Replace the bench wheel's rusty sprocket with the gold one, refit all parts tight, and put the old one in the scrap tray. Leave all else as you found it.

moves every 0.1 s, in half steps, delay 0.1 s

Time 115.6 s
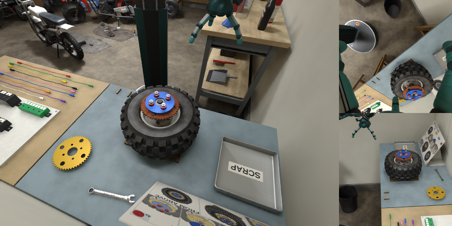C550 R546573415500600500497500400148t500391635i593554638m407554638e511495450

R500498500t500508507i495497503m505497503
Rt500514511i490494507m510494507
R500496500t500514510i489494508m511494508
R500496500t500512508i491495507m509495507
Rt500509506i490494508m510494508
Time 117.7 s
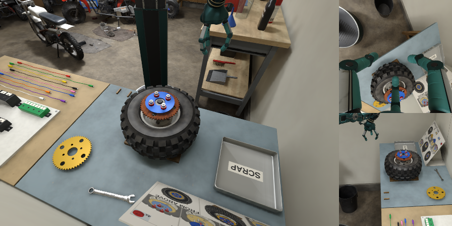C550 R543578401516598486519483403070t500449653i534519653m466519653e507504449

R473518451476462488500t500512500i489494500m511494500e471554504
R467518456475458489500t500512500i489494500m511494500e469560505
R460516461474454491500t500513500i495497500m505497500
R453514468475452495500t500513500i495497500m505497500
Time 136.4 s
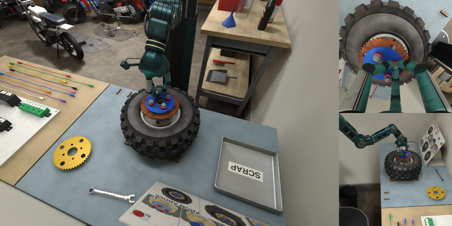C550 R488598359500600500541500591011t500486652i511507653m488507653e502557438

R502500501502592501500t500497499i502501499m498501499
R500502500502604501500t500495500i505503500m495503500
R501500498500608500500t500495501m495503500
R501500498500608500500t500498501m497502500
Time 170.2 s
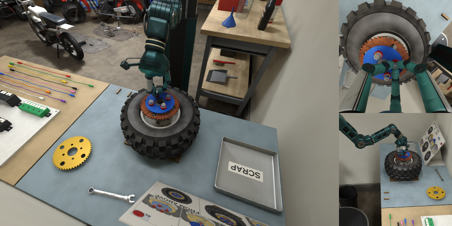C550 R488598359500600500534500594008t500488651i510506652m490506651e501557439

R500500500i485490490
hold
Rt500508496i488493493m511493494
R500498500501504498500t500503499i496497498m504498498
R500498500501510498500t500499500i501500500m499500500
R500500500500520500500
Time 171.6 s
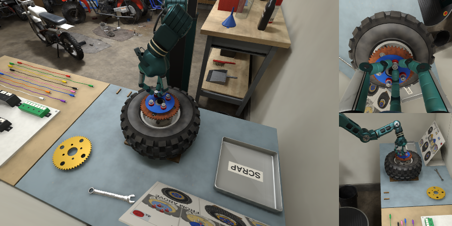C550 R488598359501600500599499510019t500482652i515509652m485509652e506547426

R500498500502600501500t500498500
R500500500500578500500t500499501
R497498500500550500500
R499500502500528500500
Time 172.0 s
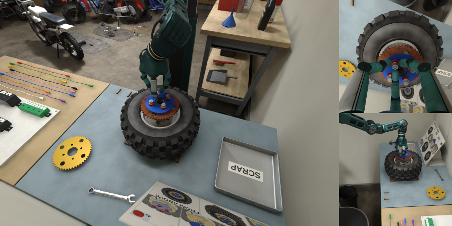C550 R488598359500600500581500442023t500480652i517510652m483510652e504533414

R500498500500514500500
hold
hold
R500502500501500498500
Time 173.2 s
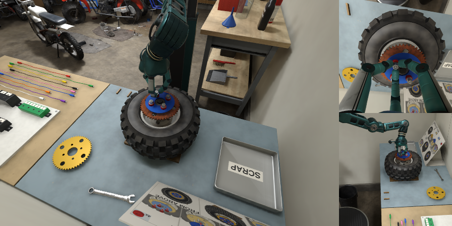C550 R488597359500600500574500433014t500486653i513508652m486508652e504530412

R500500500500488500500t500501499i499500499m500500501
R501500498500474500500t500508495i491495494m509495495
R501502498500440500500t500515491i482489488m518490488
R501502498500408500500t500520489i477487484m523486483
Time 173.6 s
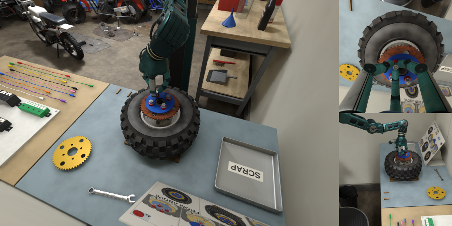C550 R488597359500600500582500442011t500488652i512507652m487508653e504533414

R501500498500394500500t500519489m521488485
R500500500500390500500m520488486
R502500501498390499500
R502500501498392499500
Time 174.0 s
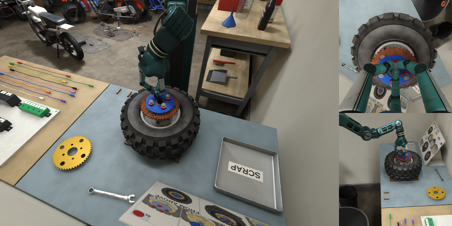C550 R488598359500600501599500514007t500489652i510506651m489506651e506547426

R502500501497392500500
R502500501497394500500
R502498501498420499500
R502500501498450499500
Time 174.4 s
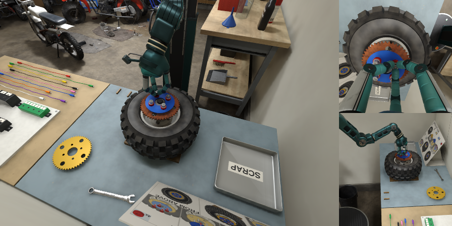C550 R488598359500600500557500582007t500489652i510506651m489506651e503556437

R502500501498472499500
R502498501501486498500t500516491i482489488m517490489
R502500501501494498500t500513493i486491491m514492492
Rt500515492i483490489m516490490
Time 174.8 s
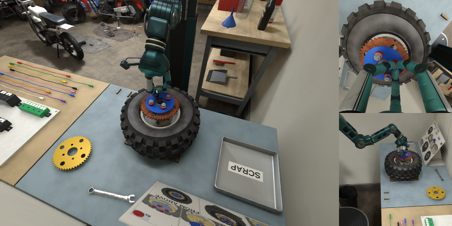C550 R488598358500600500534500594007t500489652i510506651m489506651e501557439

Rt500513493i485491491m514491491
Rt500514493i484490491m515491491
Rt500511494i487492492m512492492
R502498501500504500500t500504498i495497498m504497498
R502498501500510500500t500499500i500500499m499500500
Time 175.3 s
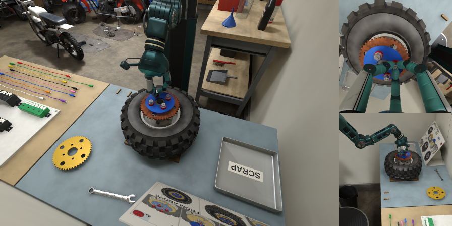C550 R488598358500600500534500594008t500488652i510506652m489506651e501557439

R502500501500520500500t500499500i501501500m499501500
R502500501500536500500t500499500i501501500m498501500
R502500501500566500500t500498500i502501500m498501500
R500500500500592500500t500495499i504502500m496502500
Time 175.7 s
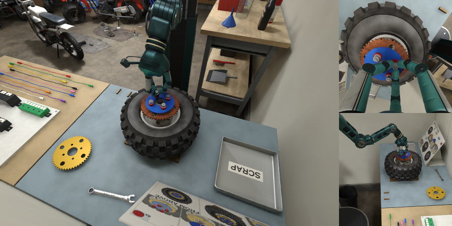C550 R488597359500600500549500587012t500486653i512507652m487507651e502556438

R500500500502604501500t500495499i504502500
R501498498502606501500t500496500m498501501
R500498497500606500500i502501501m499501501
R500500497500608500500
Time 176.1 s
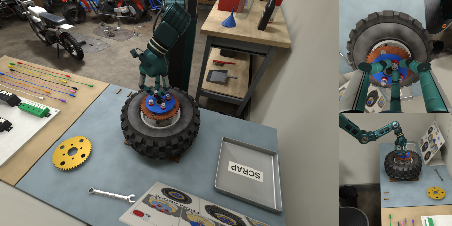C550 R488597359500600500595500531021t500480652i516509652m484509652e506550429

R500500497500608500500i501501500
R498498499502602501500m499500500
R497498500502576501500
R499498502500550500500
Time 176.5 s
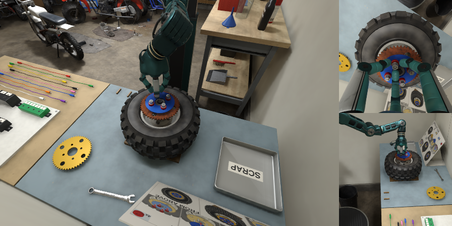C550 R488598359500600500588500452023t500479652i517510652m483510652e505536416

R502500501500528500500
R500498500500514500500
hold
R500500500
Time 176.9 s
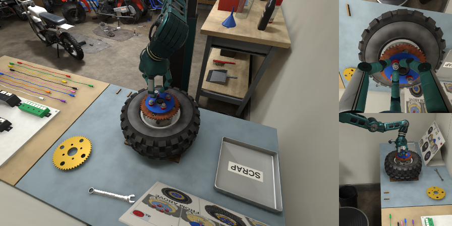C550 R488597359499600500573500431024t500479652i517510652m483510652e504529412

hold
hold
R500502500500498500500t500505500i496498500m504498500
R500502500501496498500
R502500501501496498500t500505500m504498500
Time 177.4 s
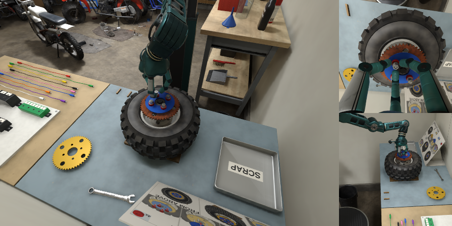C550 R488598359500600500573500432020t500482653i516509652m484509652e504529412

R500498500500496500500t500505500i496498500m504498500
R500500500500494500500t500505500i496498500m504498500
R500500500500494500500t500505500i496498500m504497500
R502500501500488500500t500504498i495497497m505497497
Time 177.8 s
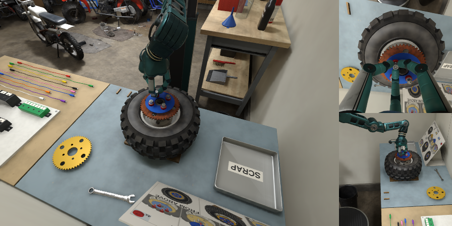C550 R488597359500600500576500435012t500487653i512507653m487507653e504529412

R500502500500474500500t500511493i486492491m514492490
R501502498500440500500t500517489i479488485m523487484
R501500498498408499500t500518489i478487484m523487483
R502498501497394500500i479488485m522487485
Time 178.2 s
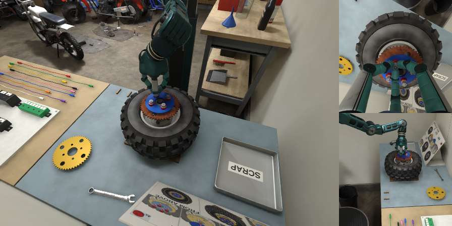C550 R488598359501600501593500463007t500488652i510506651m489506651e505536416

R502498501499392502500
R502498501499390502500
R502498501498390499500
R502498501498390499500
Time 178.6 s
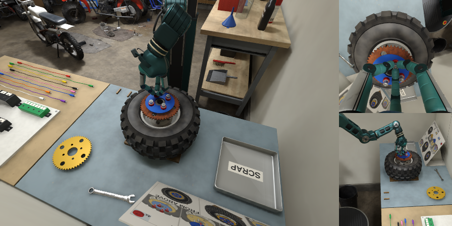C550 R488598359500600501590500544007t500488652i510506651m489506651e506550430

R502498501498396499500
R502498501497420500500
R502498501498450499500
R502498501498472499500
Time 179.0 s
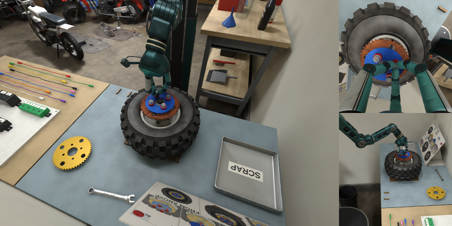C550 R488598359499600500543500590007t500488652i510506651m490506651e502556438

R502498501498486499500
hold
R502498501501498498500
hold
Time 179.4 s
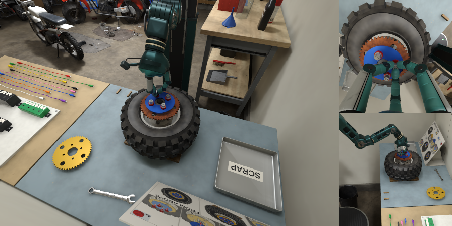C550 R488598359500600500534500594007t500488652i510506651m490506651e501557439

hold
R502498501500504500500t500514493i484490490m516490490
R502498501500510500500t500505498i494497497m506497497
R502498501500522500500t500499500i501500500m499500500
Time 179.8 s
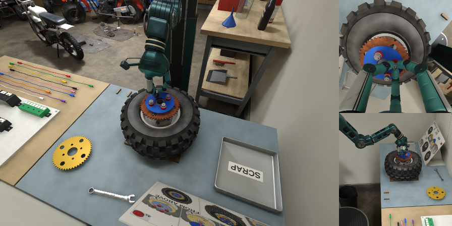C550 R488598359500600500535500594008t500488652i510506651m489506651e501557439

R502498501500536500500t500499500
R502500501500564500500t500499499i501501499m499501499
R502500501500592500500t500499499i502501499m498501499
R500500500502606501500t500496499i504502500m496502500
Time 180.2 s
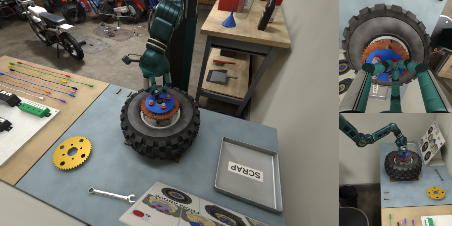C550 R488597359501600500568500573012t500485652i512507651m488507651e503556437

R500500500502608501500t500495500i505503501m496502501
R501500498500606500500i503502501m497502501
R500500497500606500500i502501501
R498498499502606501500
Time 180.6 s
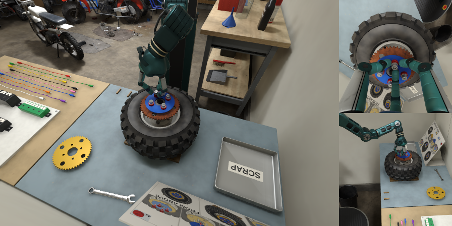C550 R488598359501600500600499500022t500480652i516510652m484509652e506547427

R498498499502602501500
R498498499500578500500t500501500
R499498502500550500500
R499500502500528500500m499501500
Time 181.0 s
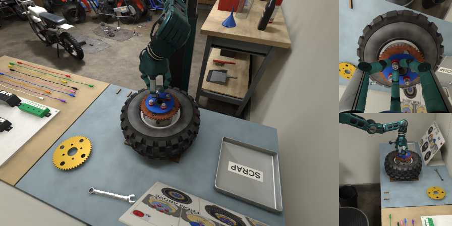C550 R488597359500600500579500439023t500480652i517510652m484510652e504533414

R500498500500514500500
hold
hold
R500502500
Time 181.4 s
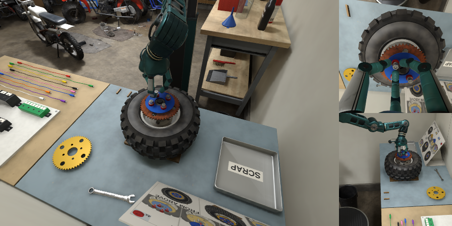C550 R488597359500600500572500431023t500480652i517510652m483510652e504529412

hold
Rt500502500i498499500m502499500
R500500500500498500500t500505500i496498500m503498500
R500500500500496500500
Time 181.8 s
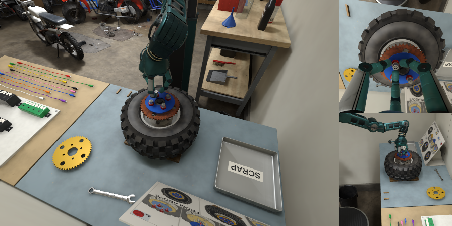C550 R488597359500600500573500431021t500481652i516509652m483510652e504529412

R500500500501496498500t500505500i496498500m504498500
R500500500501496498500t500505500i496498500m504498500
R500498500500496500500t500505500i496498500m504498500
R500500500499494502500t500499500i499500500m502499500
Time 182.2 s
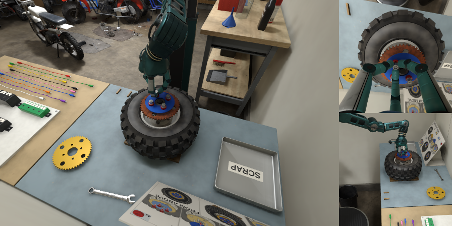C550 R488597359500600500575500434012t500487653i513507653m487508653e503529412

R501500498500488500500t500507496i491495494m509495495
R501500498500476500500t500514492i482490488m517490489
R500500500500448500500t500515492
R500500500498422499500t500513493i485491491
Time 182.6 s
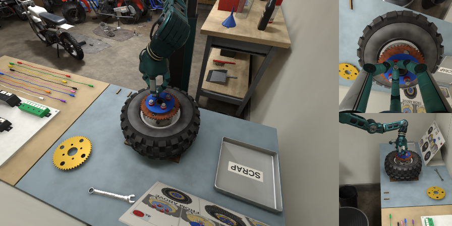C550 R488597359500600500584500446008t500488652i511506651m489506651e504532414

R502500501498410499500t500514493i484490490
R502498501499408502500t500516491i482489488m518490488
R502500501499408502500t500518490i480488486m520488486
R503500500500408500500t500518489i479487485m521488485
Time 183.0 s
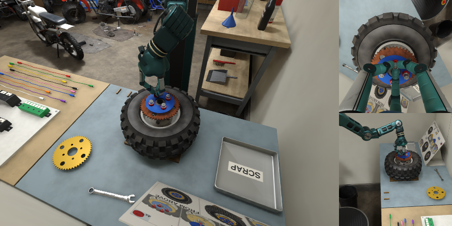C550 R488597359500600500599500511008t500488652i510506651m489506651e506546425

R502500501500408500500
R502500501498412499500
R502498501498430499500
R502498501500452500500
